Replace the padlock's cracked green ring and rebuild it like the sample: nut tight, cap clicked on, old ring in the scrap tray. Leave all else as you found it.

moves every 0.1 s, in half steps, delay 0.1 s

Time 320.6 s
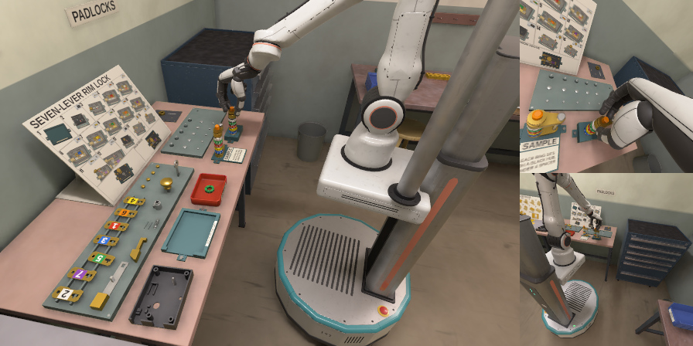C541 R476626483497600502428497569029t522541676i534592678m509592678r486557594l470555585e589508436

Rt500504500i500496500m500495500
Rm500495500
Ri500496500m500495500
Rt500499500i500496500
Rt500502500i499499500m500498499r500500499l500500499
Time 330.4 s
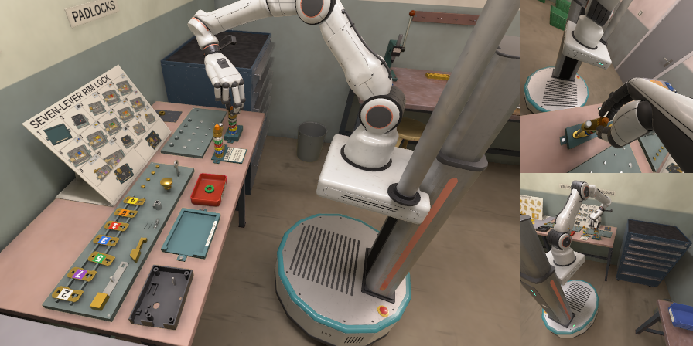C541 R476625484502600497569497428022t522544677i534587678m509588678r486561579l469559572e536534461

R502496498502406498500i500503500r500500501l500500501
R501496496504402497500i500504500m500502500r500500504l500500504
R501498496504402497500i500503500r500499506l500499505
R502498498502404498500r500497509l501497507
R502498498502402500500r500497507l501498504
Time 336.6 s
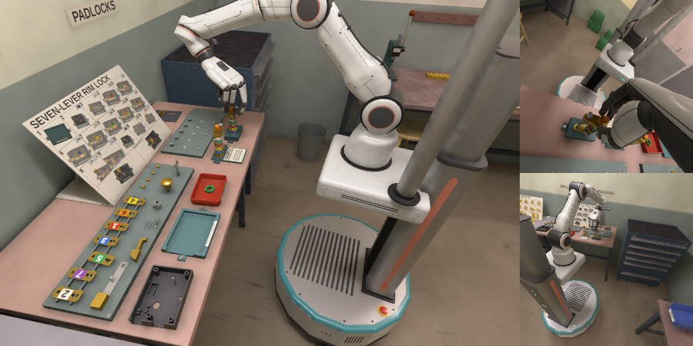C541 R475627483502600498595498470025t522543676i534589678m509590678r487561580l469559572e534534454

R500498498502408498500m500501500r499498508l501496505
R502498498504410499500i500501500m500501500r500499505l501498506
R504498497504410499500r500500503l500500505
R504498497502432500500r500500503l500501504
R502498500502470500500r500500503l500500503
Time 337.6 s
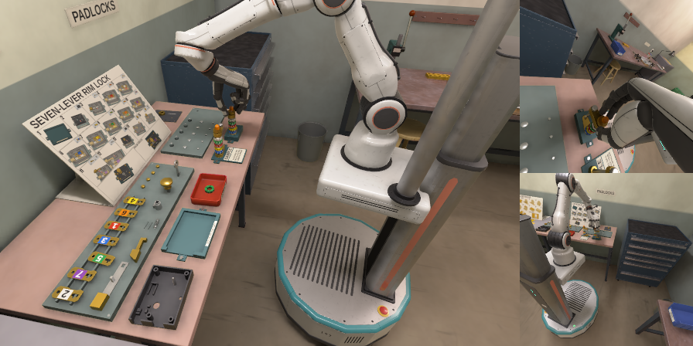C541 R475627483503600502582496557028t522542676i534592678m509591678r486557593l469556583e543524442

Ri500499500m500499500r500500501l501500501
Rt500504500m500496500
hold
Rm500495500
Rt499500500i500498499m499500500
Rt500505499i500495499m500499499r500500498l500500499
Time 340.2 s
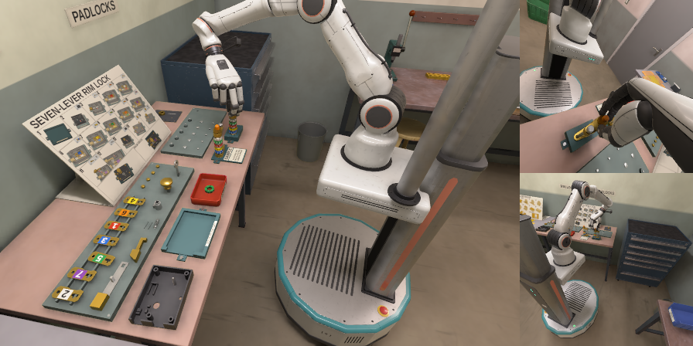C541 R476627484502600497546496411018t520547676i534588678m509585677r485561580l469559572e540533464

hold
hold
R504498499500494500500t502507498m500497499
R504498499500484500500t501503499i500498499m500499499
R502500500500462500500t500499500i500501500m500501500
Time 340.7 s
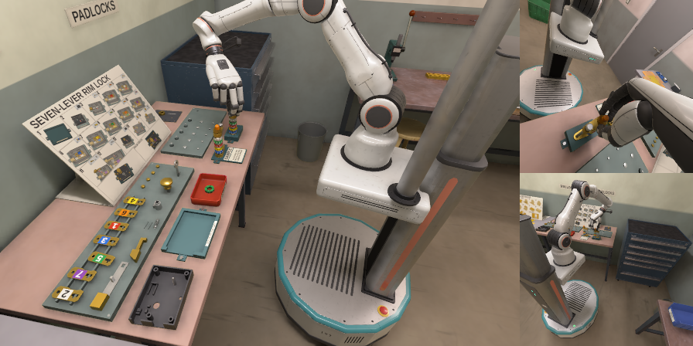C541 R476627484502600497549497413019t522547676i534589678m508585677r485561580l469559572e540533464

R500500500500440500500
R500500498502424500500t499498500i500501500m500502500
R500500498502414500500t499498500i500502500m500503500
R502498498502410498500
R502498498502408498500t500499500i500501500
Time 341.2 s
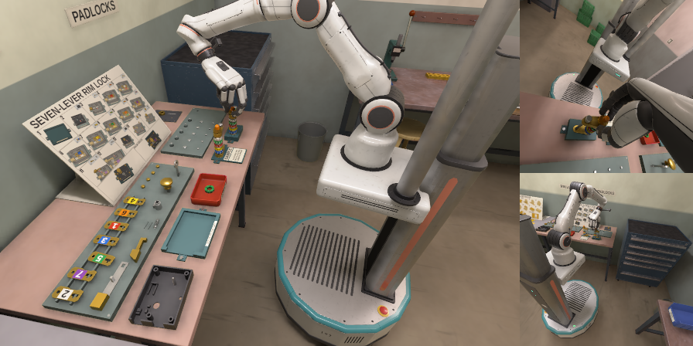C541 R475627483502600498592497461025t522544676i534592678m508588677r485561580l469559572e534534456

R501498496504410497500i500499500
R502498498504410499500i500499500r501500500l499500500
R502498498502408500500m500501500r501499501l500499501
R504498497502416500500t500499501m500502501r501496504l500498505
R502498498502448500500r500496504l501498505
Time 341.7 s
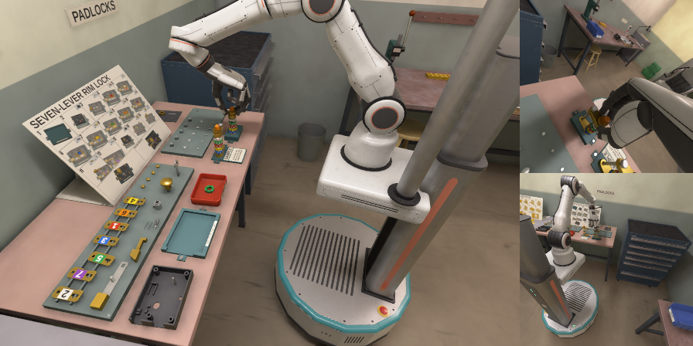C541 R475627483503600501590497544026t522543676i534592678m508589677r486560580l468558573e542525444

R502498498502482500500t500499500r499498503l501499505
Rr499500502l501500502
Rr500501502l501500501
Rt500502500i500498499m501498500r500500509l501498507
Rt500504500m501496500
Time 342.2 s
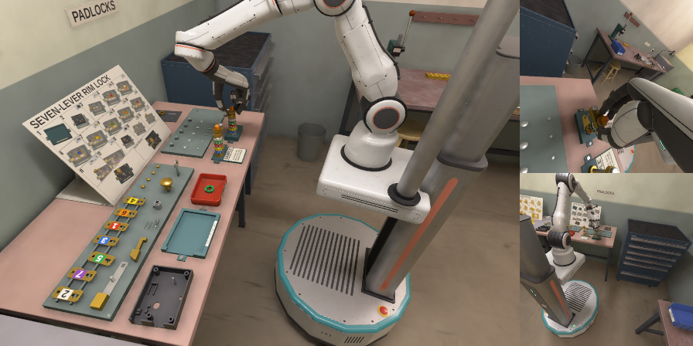C541 R475627483503600502582497557028t522542676i534592678m508590678r486557586l469557579e544524442

Ri500499500m500495500
Rt499500500m500501500
Rt500505499i499496499m500500499r500500499l501501498
R502498502t501510497i499494498m500497498r500500496l501501496
Rt501514496i499492498m500494498r500500496
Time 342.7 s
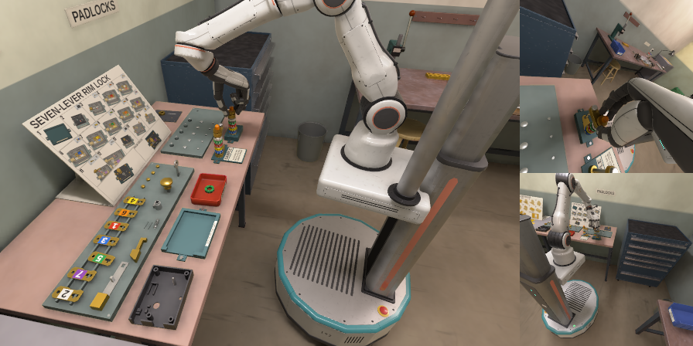C541 R475627483503600502582497557022t521546676i534592678m509586677r486557592l470556583e543524442

Ri499491498r500500496l501501496
Rt501513496i499490497m500495498r500500496l501501496
R502498502500504500500t501514496r500501496
R500498502500514500500r500501496l500501497
R500498502500536502500r500501496l500501497
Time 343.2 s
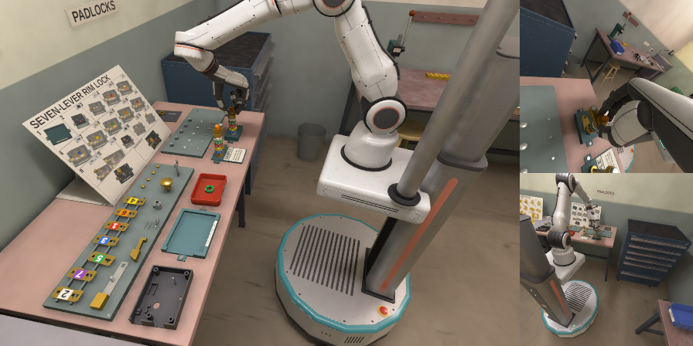C541 R476627483503600502584496554019t521547676i534591678m509584676r486557586l470557578e542525443

R503498504498558502500
R503498504498576500500r499501497l500501497
R503498504498588500500
R503500504498592500500t504512497i498493499r499502498l500501498
R505498503498592500500
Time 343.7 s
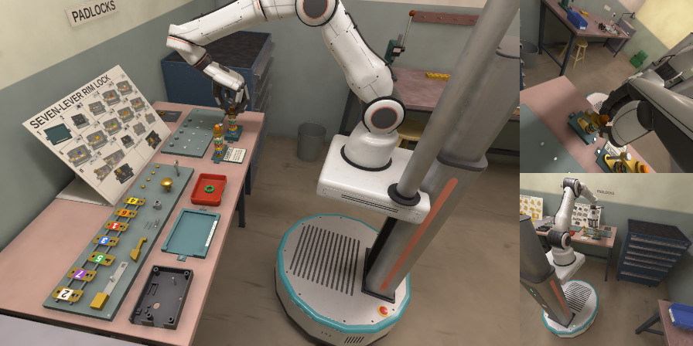C541 R475627483503600501600497493017t519548675i534589677m509584676r486558581l469559573e534534453

R505498503498590500500
R505498503498592502500t505513497m499495499r500502499
R505498505498592502500
R507498503498586502500
R504498501498554502500
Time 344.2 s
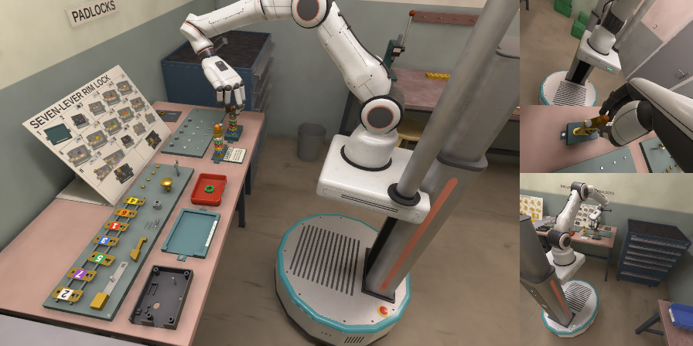C541 R475627483503600498560497420017t519549676i533590678m508585677r486561580l469559572e538534463

hold
R502498500498504502500
Rt506512496i499492497
hold
hold
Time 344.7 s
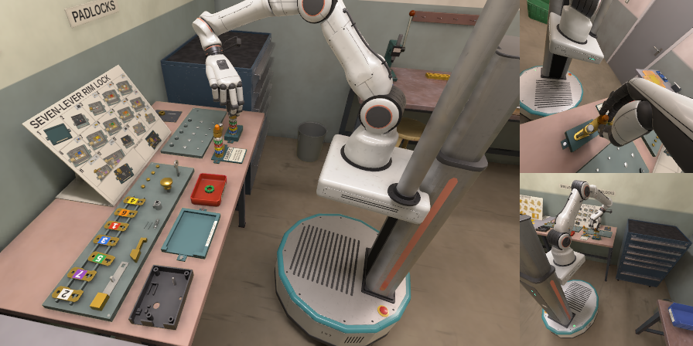C541 R476627484502600497546497411017t520549676i534590678m508584677r486561580l469559572e540533464

R502498500500494502500t504509497i499494498m500496498
R502498500500484502500t501503500i499498500m500499500
R502498500500460500500t500499500i500501500m500501500
R502498500500436498500t499499500i500501500m500502500
R500500498502414498500t499498500i500501500m500503500
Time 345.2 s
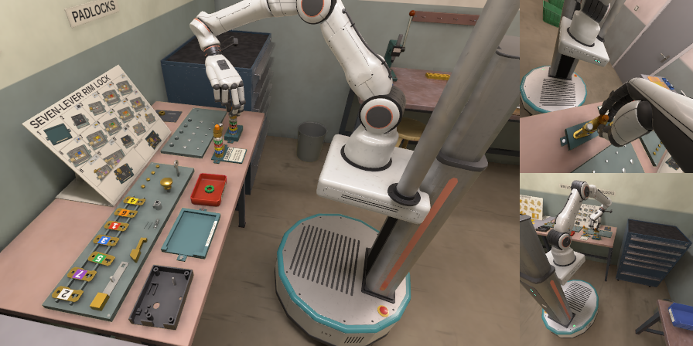C541 R476627484502600497565497424020t520547676i534592678m508585677r486561580l469559572e537534462

R500500498502404500500t500498500i500502500m500503500
R501498496502398500500t500498500m500502500
R502498498502398498500i500499500
R502498498504398497500
R502498498504404497500i500498500
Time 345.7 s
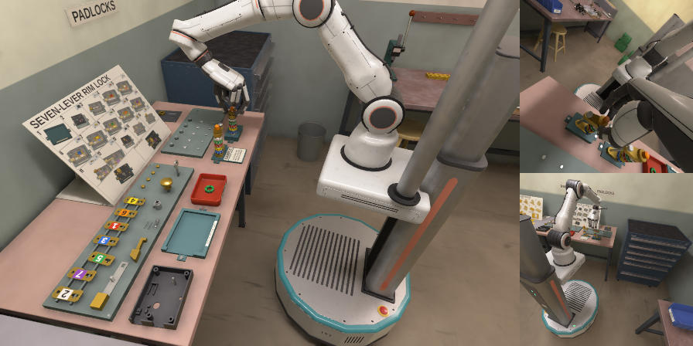C541 R475627483502600499600498506025t520544676i534593678m508588677r486561580l469559572e537530449

R502496498504442497500
R502498500502480500500
hold
Rr501500500l499500500
Rt502500501m501499501r500496514l501496512
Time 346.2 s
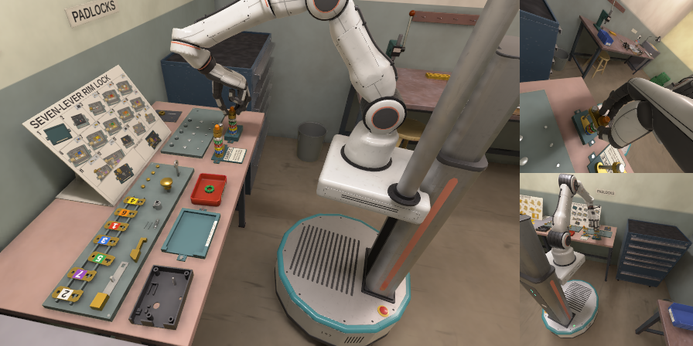C541 R475627483503600501591497541024t520544676i534592678m508588677r486561580l468559572e540527445

Rt502503501m501497501
Rm500496501
R502498500t500502499i499498499m500499499
Rt501506498i499496499m500498498r500500498l501501498
Rt501510497i499494499m500496498r500500496l501501496
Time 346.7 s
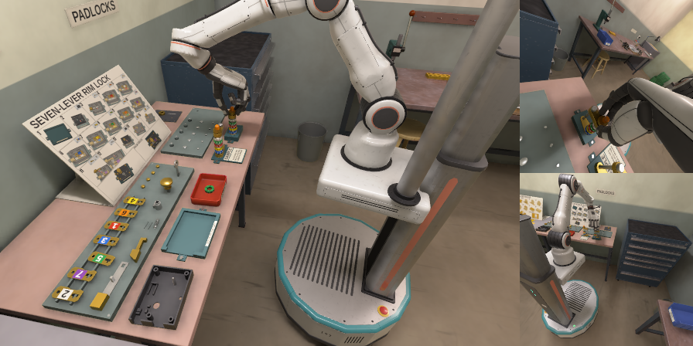C541 R475627483503600501591497541022t521545677i534591678m509587678r486557593l470555584e540527445

R502498500500502500500t501511497m500495498r500500496
R502498502500506500500t501512497i499493498m500495498r500500496l501501496
R502498502500514500500t501513496m500494497r500500496l501501497
R502498502500538500500i499493498r500501496l501501497
R503498504500562500500t501514496i499493498m499493497r500501496l500501497
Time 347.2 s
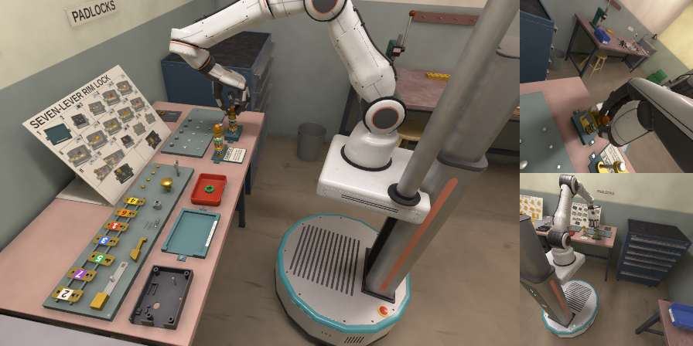C541 R475627483503600501595496532019t521547676i533589678m509586677r486557587l470557578e538529447

R503498504498582502500t501512497r500501496l500501497
R503498504498592502500t503513496m499492497r500501496l500501497
R503498504498598500500
R505498503498590500500t507514496r499502498l500501498
R505498503498556502500
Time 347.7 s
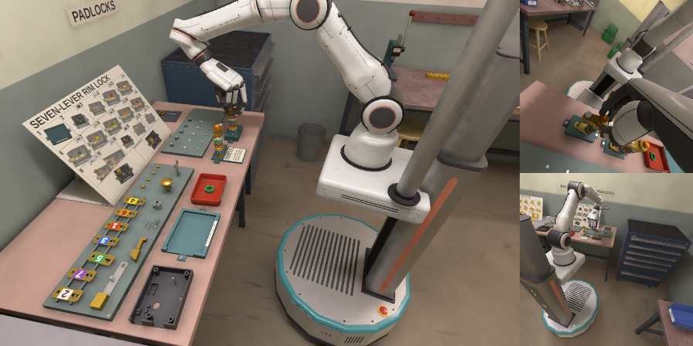C541 R475627483504600499588496453016t516549675i534589678m508583676r486559581l470559574e534536459

R505498503498520502500t509512497i499492498m500497499r499502498
hold
R502498502
Rt506509498i498493498m500498499
R502498502500496500500t502503500i499498500m500499500
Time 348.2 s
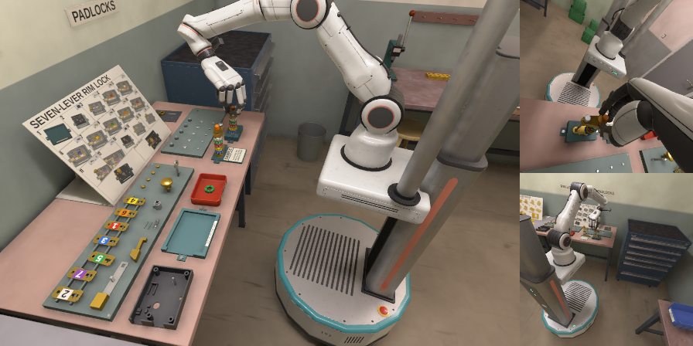C541 R475627483503600498580497440015t518549675i534590678m508583676r485561580l469559572e535535460

R502500502500486500500t499499500i500501500m500501500
R502500500500470500500t500499500m500502500
R502500500500454500500t500498500i500501500m500502500
R502498500500442500500t500498500i500502500m500503500
R502498498502434500500
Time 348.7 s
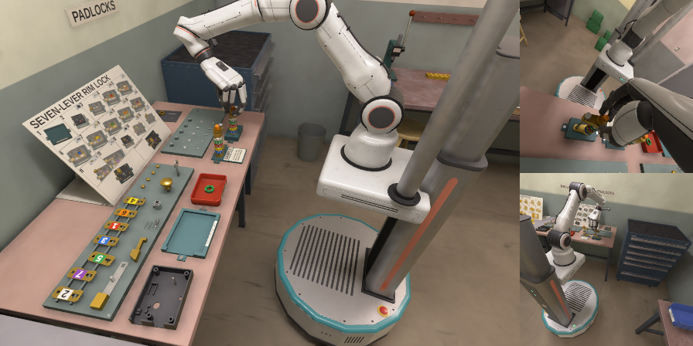C541 R475627483503600498593497464021t518547676i534591678m508586677r485561580l469559572e534535456

R502498498502430500500t500499500i500500499m500501500
R502498498502436500500t500500499i500499500
R502498500502462500500i500499500r501500500l499500500
R502498500502486500500
hold
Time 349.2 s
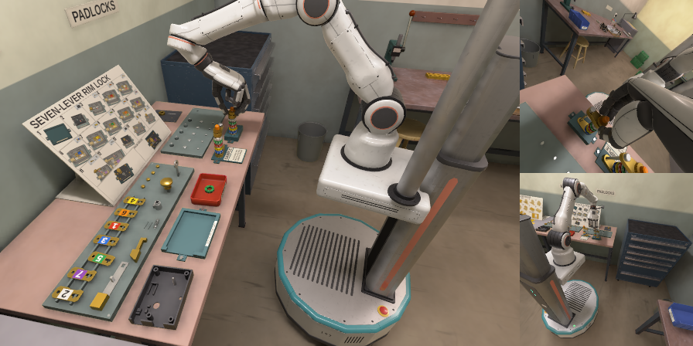C541 R475627483503600500599497514023t518545675i534592678m508587677r486560580l468559572e536531449

hold
R502498500500502500500t504498502i499497500m501503501r499497514l502496512
Rt504501502i499495500
Ri500495500
Rt501501500i500499500r500500503
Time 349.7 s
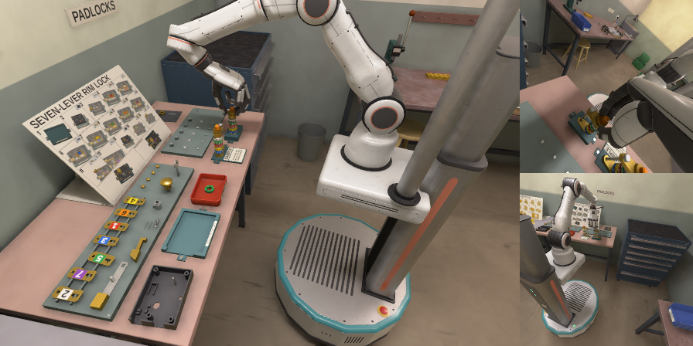C541 R475627483503600501599497514024t521545677i534589678m509590677r486557592l469555583e536531449

Rt501504499i499498499m500498500r500500499l501500500
R502500502t501508497i499496498m500496499r500500496l501501496
Rt501508498
R504498501500506500500t501508498i499494499m500497499r500500496l501501496
R504498499500516500500t501510498i499493499m500496499r500500496l501501497
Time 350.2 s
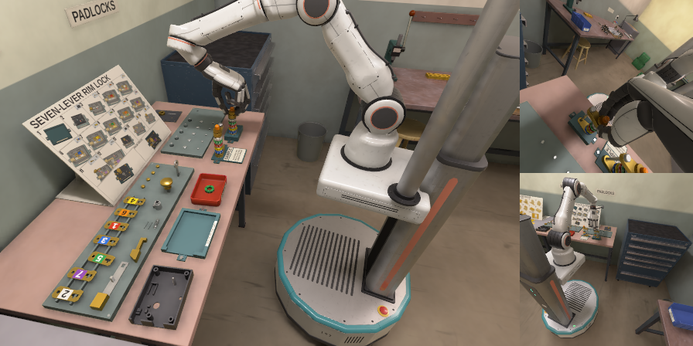C541 R475627483503600501599497512020t521547676i534589678m509588677r486557589l470556580e536531449

R502498502500536500500r500501496l501501497
R502498502500556500500r500501496l500501497
R503500504498572500500t503511497i499493498r500501496l500501497
R502500502498576500500t505513496m499495498r500501496l500501497
R504498501498550500500t506514496i498493498m499494498r500501496l500501497
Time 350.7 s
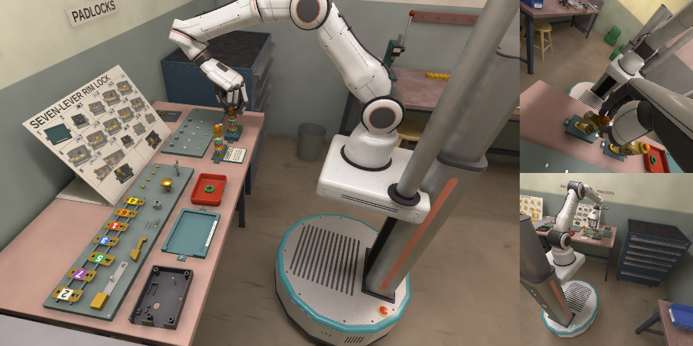C541 R475627483504600499591496460018t518547676i534586678m509588677r486559583l470558575e533536457

R504498499t506515496m499493497
Rt507514496r499502498l500501498
hold
hold
Rt505511497i499494498m500495498
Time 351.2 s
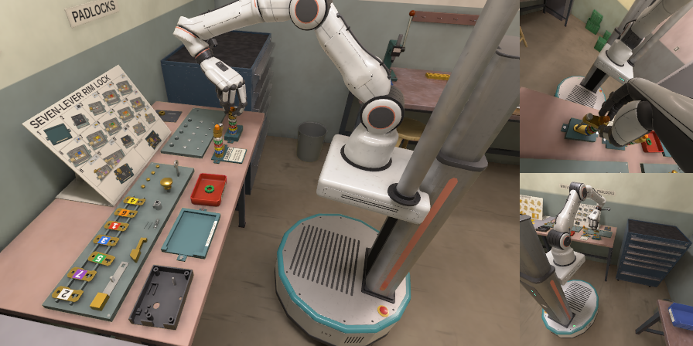C541 R475627483503600498588496453018t518548676i534587678m508587677r485560580l469560572e534536458

Rt502504499i500498499m500498499
Rt500499500i500501500m500501500r500499500
Rt500499500
Rt500498500i499502500m500502500
Ri500502500m500502500
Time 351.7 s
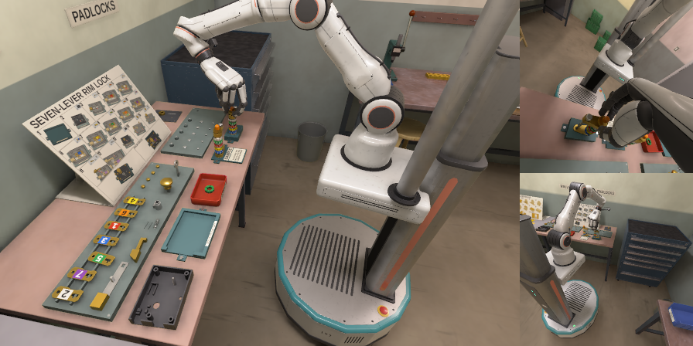C541 R475627483503600498588496453023t518544676i534589678m508589677r486560580l469560572e534536458

Ri500502500m500501500r500501500
Rt501500500i500501500
Rm500499500
R502498500500494500500
R502498500500484502500l499500500
R502500500500460502500
R502498500502436500500t500501499
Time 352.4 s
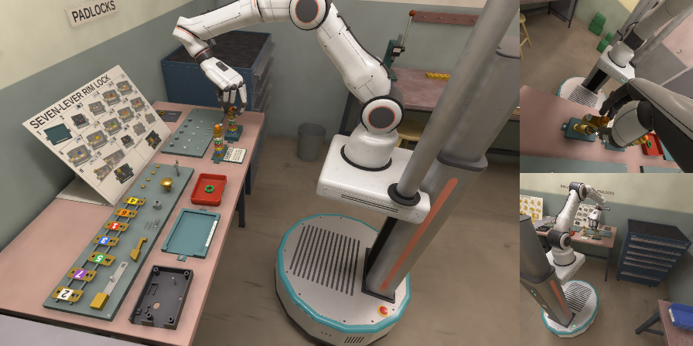C541 R475627483503600498592497462024t518544676i534590678m508589677r486560580l468560572e534535456

R501498496502416500500
R501496496502410500500
R502482498502440498500l501500500
R502468500
R502464502t500499501i500501500m500501500r500499502l502499503
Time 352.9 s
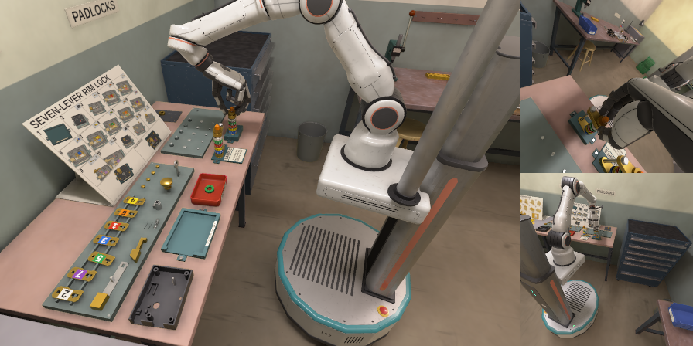C541 R475625483503600501597497524024t518545675i534590678m508589677r486560580l468560572e538529447

R502466500t502498501r500499505l501499504
R502480500500500500500m501501501r500499504l501497507
Rm501501501r500498509l502496506
R502498500t501499500l501497505
Rr500499507l501499504
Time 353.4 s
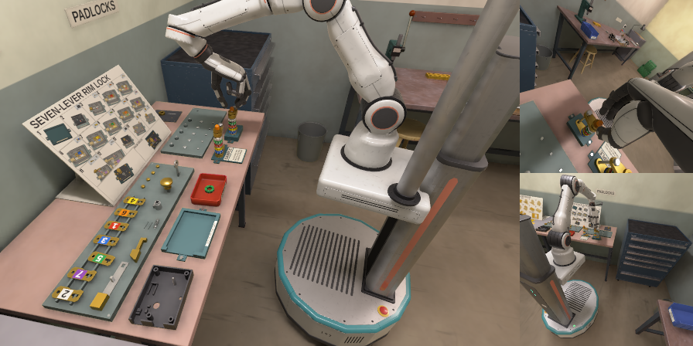C541 R475620483503600501597496524026t520543676i534591678m509590678r486558589l470555580e539528447

Rr500500503
Rr500500502l500500502
Rl500501502
hold
Rt501502501i500497500m500497500
Rt501504501i500495500m500495500
Rt500504500i500494500m500494500
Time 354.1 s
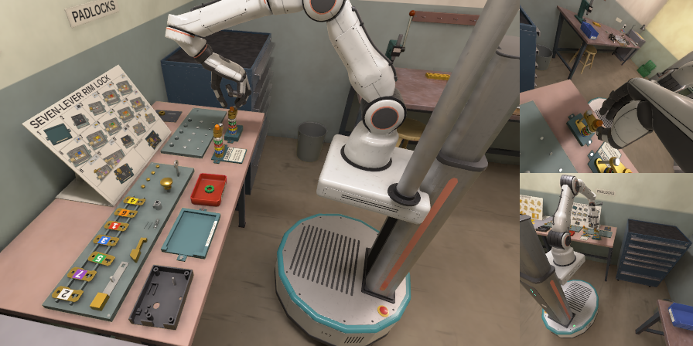C541 R475619483504600501597496524025t521543677i534589678m509589678r486557594l470556585e539528447

Rt500506500i500494500m500494500
Rt500506500i500494500m500494500
Rt500505500i500494500m500494500
Rt500505500i500494500m500494500
Rt500505500i500494500m500494500
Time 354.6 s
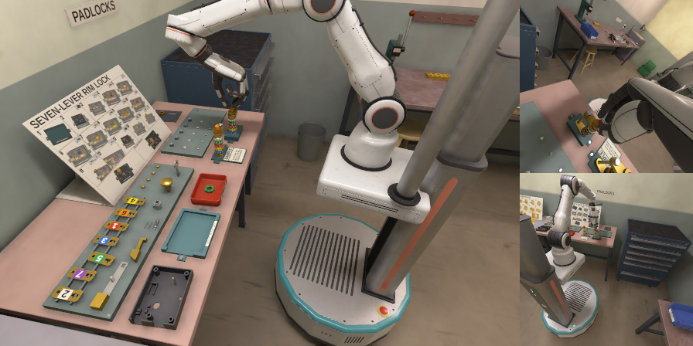C541 R475619483504600501597496524006t521551677i534580678m509579678r486557594l470556585e539528447

Rt500505500i500494500
Rt500506500
Rt500505498i499496498m500497498l501500499
Rt501513495i498494497m499494496r500500497l501500497
Rt501516494i498493497m499492496r500500496l501500496
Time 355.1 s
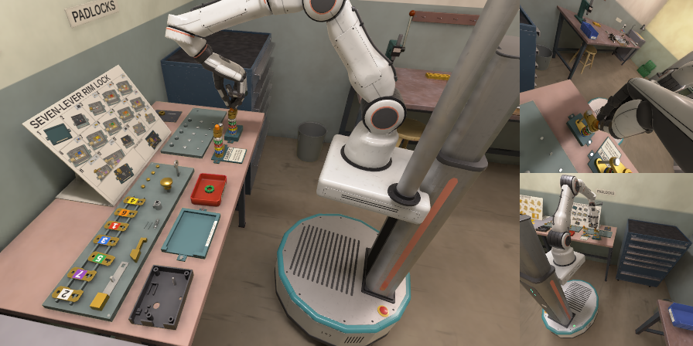C541 R475619483504600501597496524000t521559676i533572677m509573677r486557593l470556584e539528447

Rt501511496i499495498m499495498r500500496l501501496
Rt500503500i500499500m500499500r500500496l501501496
Rt500502500r500500496l501501497
R502500502r500501496l500500497
R502502502t500502499l500501498
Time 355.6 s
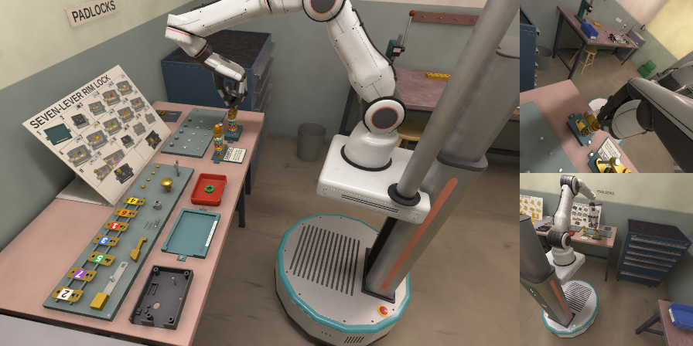C541 R475619483503600501597496524000t521559677i534573678m509573677r486557586l470557578e539528447

R500506502r499502500l500501500
R500506502r499501501l500500501
R502508502t501506498i499496499m500496499r500500502l500499502
R504514499r500500502
R504520499r500500502l501499502
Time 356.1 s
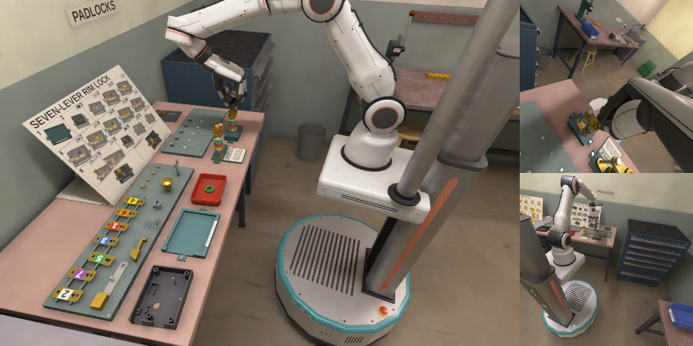C541 R475621483503600501597497524000t521559676i534572678m509572678r486558587l469557578e538528447

R504528499
R504536499r500500501
R506542499r500500501
R506548499
R504550499
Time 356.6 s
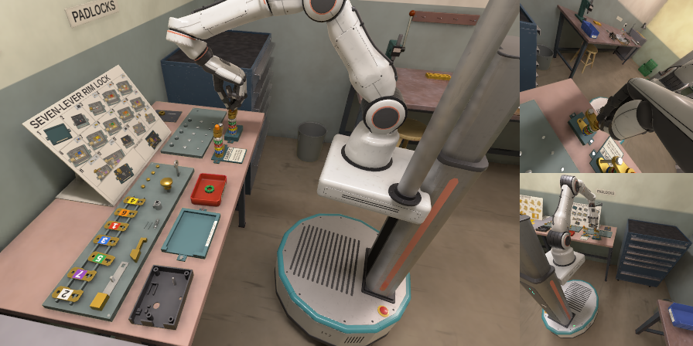C541 R475622483502600502597498524000t521559676i534571678m509571677r486558589l470556580e539528447

hold
hold
hold
R504540501
R504530501
R504518501
